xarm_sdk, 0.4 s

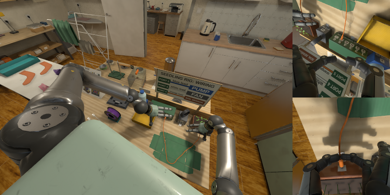R 576 -173 47, 4 1 -100, -14 99 0, 1, tips 0 -13 129, 23 93 136, 0 6 131, -23 93 136. L 472 164 207, 53 -25 -81, -26 86 -43, 20, tips 0 20 128, 23 -103 129, 0 -18 130, -23 -101 131. Base. Camera 119 42 836, 53 34 -78, 53 -85 0
right.set_servo_cartesian([575.6, -173.4, 47.1, 179.8, 2.2, -171.8])
right.set_gripper_position(5)
right.move_thumb(0.0, -12.6, 129.0)
right.move_index(23.0, 92.8, 136.3)
right.move_middle(0.0, 5.9, 130.8)
right.move_ring(-23.0, 92.8, 136.3)
left.set_servo_cartesian([472.4, 164.4, 206.9, -152.0, 23.0, -151.7])
left.set_gripper_position(138)
left.move_thumb(0.0, 20.1, 128.5)
left.move_index(23.0, -102.7, 129.1)
left.move_middle(0.0, -18.0, 130.1)
left.move_ring(-23.0, -100.7, 130.9)
base.move(0.0, 0.0, 0.0)

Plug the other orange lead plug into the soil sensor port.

right.set_servo_cartesian([587.6, -170.7, 50.0, 179.8, 2.2, -171.8])
right.set_gripper_position(0)
right.move_thumb(0.0, -8.9, 126.8)
right.move_index(23.0, 93.8, 136.3)
right.move_middle(0.0, -0.5, 127.3)
right.move_ring(-23.0, 93.8, 136.3)
left.set_servo_cartesian([472.8, 164.5, 206.7, -152.0, 23.0, -151.7])
left.set_gripper_position(139)
left.move_thumb(0.0, 20.3, 128.5)
left.move_index(23.0, -102.5, 128.7)
left.move_middle(0.0, -17.9, 130.0)
left.move_ring(-23.0, -103.4, 128.4)
base.move(0.2, 0.0, 0.0)
